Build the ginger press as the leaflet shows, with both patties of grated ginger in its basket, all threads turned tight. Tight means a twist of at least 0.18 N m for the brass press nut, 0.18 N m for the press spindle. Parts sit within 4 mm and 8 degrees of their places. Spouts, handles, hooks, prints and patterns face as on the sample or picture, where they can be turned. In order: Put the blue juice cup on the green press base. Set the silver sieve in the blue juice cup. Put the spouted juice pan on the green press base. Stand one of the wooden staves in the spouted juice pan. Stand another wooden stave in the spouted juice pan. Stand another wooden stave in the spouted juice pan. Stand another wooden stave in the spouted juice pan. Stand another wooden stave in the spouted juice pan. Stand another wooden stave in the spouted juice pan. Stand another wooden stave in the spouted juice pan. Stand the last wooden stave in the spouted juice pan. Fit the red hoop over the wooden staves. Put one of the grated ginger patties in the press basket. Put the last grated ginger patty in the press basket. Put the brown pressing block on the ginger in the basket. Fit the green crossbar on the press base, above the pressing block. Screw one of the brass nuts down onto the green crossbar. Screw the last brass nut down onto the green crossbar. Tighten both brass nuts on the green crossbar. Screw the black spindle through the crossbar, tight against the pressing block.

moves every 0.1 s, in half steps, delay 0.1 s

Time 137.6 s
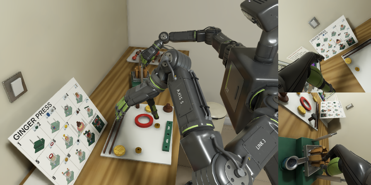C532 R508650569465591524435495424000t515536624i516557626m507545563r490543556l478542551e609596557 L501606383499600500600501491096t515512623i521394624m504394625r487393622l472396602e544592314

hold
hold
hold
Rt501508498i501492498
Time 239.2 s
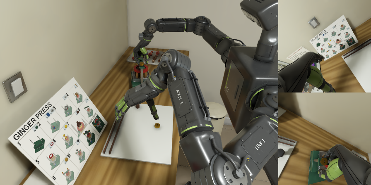C532 R505629542526596487414529543026t515520624i514578626m506544574r490540566l479539560e590580552 L501606383499600500600501491096t515512623i521394624m504394625r487393622l472396602e544592315

R522498509i500496499
R523496502i501495499
R524496494
R522496486i501494500
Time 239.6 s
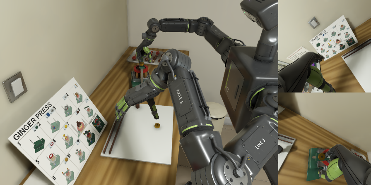C532 R510629544525596487414529543026t515520624i514577625m506544574r490540566l479539560e594581554 L501606383499600500600501491096t515512623i521394624m504394625r487393622l472396602e544592315

R520498478
R516496474i502494500
R509496469
R499498467
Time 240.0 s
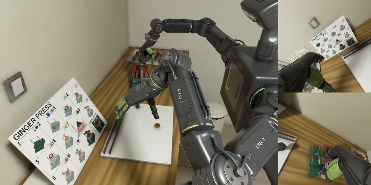C532 R514629540525596487415528544022t515520624i515570625m506543574r490540566l479539560e597582555 L502606383499600500600501491096t515512623i521394624m504394625r487393622l472396602e544592314

R489500470
R482500478i500503501
R478500487i500505501
R478500496i500506501
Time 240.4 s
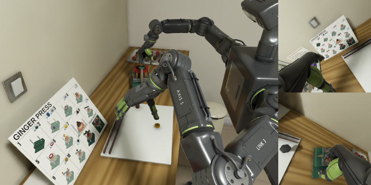C532 R510629535526596487414529543021t515520624i516568625m506544574r490540566l479539560e592581553 L501606383499600500600501492096t515512623i521394624m504394625r487393622l472396602e544592315

R479500504i499507501
R481498512i499505501e483490493
R486496516i499504500e488492495
R491496518e494494496
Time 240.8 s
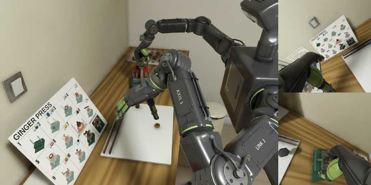C532 R505630537526596487414529542024t515520624i516575626m506544574r490540566l479539560e589579552 L501606383499600500600501492096t515512623i521394624m504394625r487393622l472396602e544592315

R497498513
Ri499500500
Ri499499500
Ri499498500
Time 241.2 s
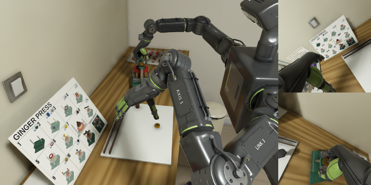C532 R504630539526596487414529543026t515520624i515577626m506544574r490540566l479539560e588579552 L501606383499600500600501491096t515512623i521394624m504394625r487393622l472396602e544592315

R504496500i499497500
R506496508
R509496518i499496499
R513496520i500495499
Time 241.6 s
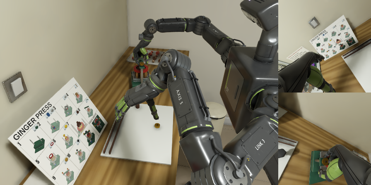C532 R505629540525596487414529543026t515520624i515578626m506544574r490540566l479539560e589579552 L501606383499600500600501491096t515512623i521394624m504394625r487393622l472396602e544592315

R520496517i500494499
R525496510i500493499
R526498503i500492499
R523498493i501492499
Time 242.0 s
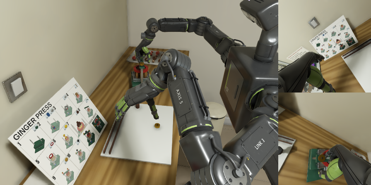C532 R509629544525596487414529543026t515520624i514577625m506544574r490540566l479539560e593581554 L501606383499600500600501491096t515512623i521394624m504394625r487393622l472396602e544592315

R524496486i502491499
R519496479i502493500
R514496475
R506496468
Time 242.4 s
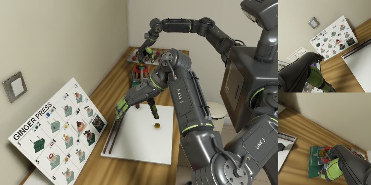C532 R513629542525596487415529544022t515520624i514571625m506543574r490540566l479539560e596582555 L502606384499600500600501491096t515512623i521394624m504394625r487393622l472396602e544592315

R498496465
R490500471500498500500i501502500
R486500480i500504501
R481498489i500506501
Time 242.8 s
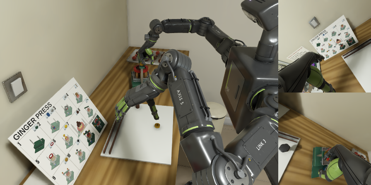C532 R511629536526596487414529543021t515520624i516567625m506544574r490540566l479539560e594581554 L501606383499600500600501492096t515512623i521394624m504394625r487393622l472396602e544592315

R479498497i499506501
R479498504i499507501
R482498509i499507501
R486498516i499508500
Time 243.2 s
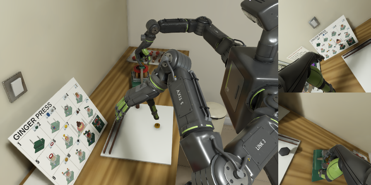C532 R506629536526596487414529543023t515520624i516572626m506544574r490540566l479539560e589580552 L501606383499600500600501492096t515512623i521394624m504394625r487393622l472396602e544592315

R492498520i499506500
R500498522
R506498521i498501500
R512498519
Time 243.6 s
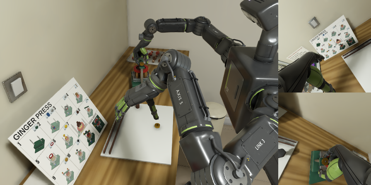C532 R505629541525596487414529543026t515520624i515579626m506544574r490540566l479539560e589580552 L501606383499600500600501491096t515512623i521394624m504394625r487393622l472396602e544592315

R518498513i499497500
R522498509i500496500
R523496502i500494499
R524496494i501493499e518500504
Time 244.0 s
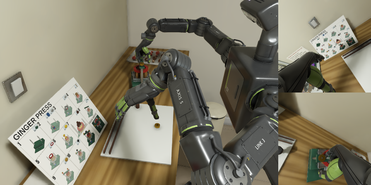C532 R509629544525596487414528543027t515520624i513579626m506544574r490540566l479539560e593582554 L501606383499600500600501491096t515512623i521394624m504394625r487393622l472396602e544592315

R523498488i501492499e515498503
R519496479i502493500
R516496474i502492500
R507496470
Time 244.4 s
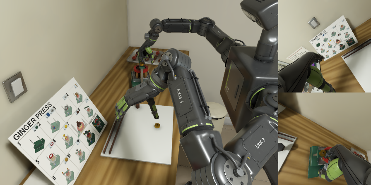C532 R513629542525596487415528543023t515520624i514572625m506544574r490540566l479539560e597582555 L502606384499600500600501491096t515512623i521394624m504394625r487393622l472396602e544592314

R498498470i502497500
R488500472i501501500
R483500480i500504500
R481500489i500506501
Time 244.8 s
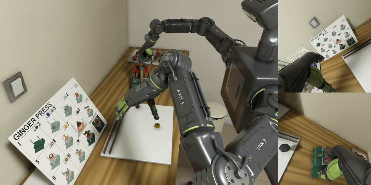C532 R511629536525596487414528543021t515520624i516567624m506544574r490540566l479539560e594581554 L501606383499600500600501492096t515512623i521394624m504394625r487393622l472396602e544592315

R480498497i499507501
R480498505i499508501
R483498511i499507501
R486498516i499508501
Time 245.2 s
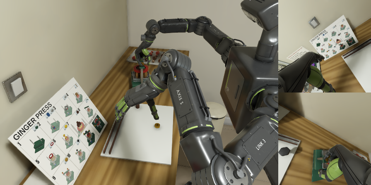C532 R506629536526596487414529542023t515520624i516572625m506544574r490540566l479539560e590579552 L501606383499600500600501492096t515512623i521394624m504394625r487393622l472396602e544592314

R490498521
R498498523i498504500
R506498521
R514498518i499499499
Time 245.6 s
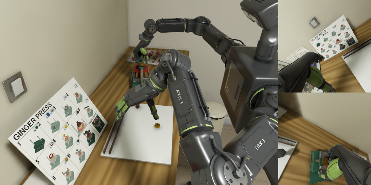C532 R505630541526596487414529543027t515520624i515579626m506544574r490540566l479539560e589580552 L501606383499600500600501491096t515512623i521394624m504394625r487393622l472396602e544592315

R518498513i500497499
R520496508i500495499
R523496502i500494500
R524498494i501493500
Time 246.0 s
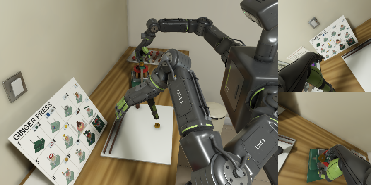C532 R509630544525596487414528543027t515520624i514579625m506544574r490540566l479539560e593581554 L501606383499600500600501491096t515512623i521394624m504394625r487393622l472396602e544592315

R521496489i501492500
R515496490i502491500
Ri502490500
Ri502492499
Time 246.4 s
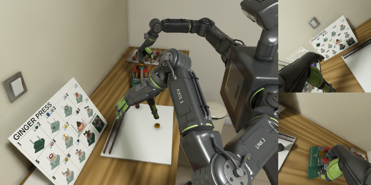C532 R512630543525596487414528543025t515520624i514575626m506543574r490540566l479539560e596582554 L502606383499600500600501491096t515512623i521394624m504394625r487393622l472396602e544592314

Ri502493499
Ri502495499
R500496491
R501494488i502497500
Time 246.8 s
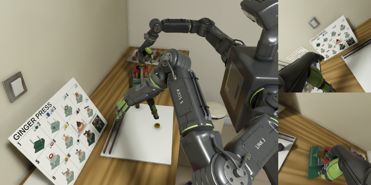C532 R512630543526596487415529544023t515520624i514572625m506544574r490540566l479539560e596582554 L501606383499600500600501491096t515512623i521394624m504394625r487393622l472396602e544592314

R506492481
R509492473
R505492466i503497500
R499494467
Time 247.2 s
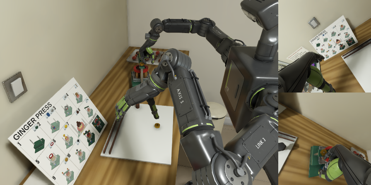C532 R513629540525596487414528543021t515520624i516568625m506544574r490540566l479539560e596582555 L502606383499600500600501491096t515512623i521394624m504394625r487393622l472396602e545592314

R489498474i501503501e486484494
R482500482500500500500i499504500e480482492
R480498492i498505500e478490493
R481498498i498505500
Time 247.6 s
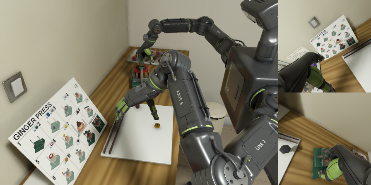C532 R509629535525596487414528543022t515520624i517570625m506544574r490540566l479539560e592580553 L501606383499600500600501492096t515512623i521394624m504394625r487393622l472396602e544592315

R482498505i498506501
R483498511i498506501
R487498518i498507501
R491500522i498507500
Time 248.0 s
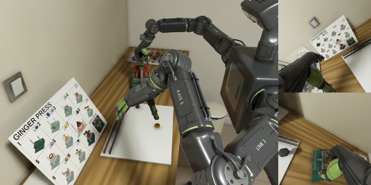C532 R505629537525596487414529543023t515520624i516573626m506544574r490540566l479539560e589579552 L501606383499600500600501491096t515512623i521394624m504394625r487393622l472396602e544592315

R499500525
R508500525
R514498522i499499500
R519496515i499497500
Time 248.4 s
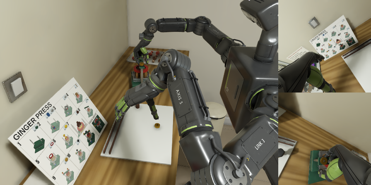C532 R506629542525596487414529543027t515520624i514580625m506544574r490540566l479539560e590580553 L501606383499600500600501491096t515512623i521394624m504394625r487393622l472396602e544592315

R522496507i500496500
R521496498i501495500
R521496494i501494500
R522498486i501493500
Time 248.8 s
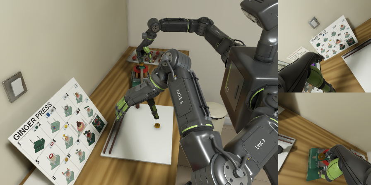C532 R510629544525596487414528543027t515520624i513580626m506544574r490540566l479539560e594581554 L501606383499600500600501491096t515512623i521394624m504394625r487393622l472396602e544592315

R521498480i502491499
R516496474i502490499
R507496470i502493499
R498496470
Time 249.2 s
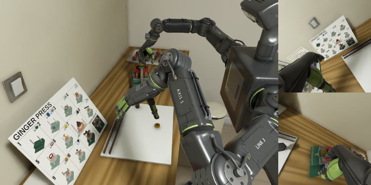C532 R513629540525596487414528543022t515520624i515570625m506544574r490540566l479539560e596582554 L502606383499600500600501491096t515512623i521394624m504394625r487393622l472396602e544592314

R490498476
R484500481i500502501
R481500489i500503501
R481498498i500504501
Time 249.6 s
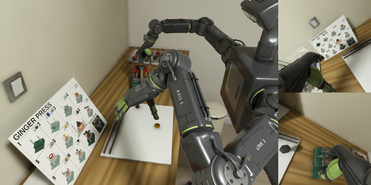C532 R510629535525596487414528543021t515520624i516569625m506544574r490540566l479539560e592581553 L501606383499600500600501492096t515512623i521394624m504394625r487393622l472396602e544592315

R480498505i500505501e480486492
R481498512i499506501
R486498516i498507501
R493500522i498507500
